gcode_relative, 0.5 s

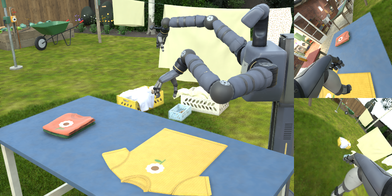R 590 -660 273, 0 0 -100, 34 -94 0, 96, tips 15 -12 123, 21 106 124, 4 106 125, -13 107 122, -28 104 102. L 526 178 220, 2 6 -100, -100 8 -1, 63, tips 15 -9 124, 21 -86 126, 4 -88 125, -12 -87 122, -27 -89 109. Base. Camera 476 1707 785, 9 -93 -35, -100 -8 -4

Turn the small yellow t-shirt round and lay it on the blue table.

T2 G91 G1 X40.7 Y78.9 Z-31.0 A4.0 B-0.8 C-5.9 S54.7
T2 M100 (thumb) 0.1 5.6 -0.4
T2 M100 (index) 0.0 -0.1 -0.2
T2 M100 (middle) 0.1 4.8 -0.1
T2 M100 (ring) 0.0 1.2 0.0
T2 M100 (little) -0.1 1.3 -0.2
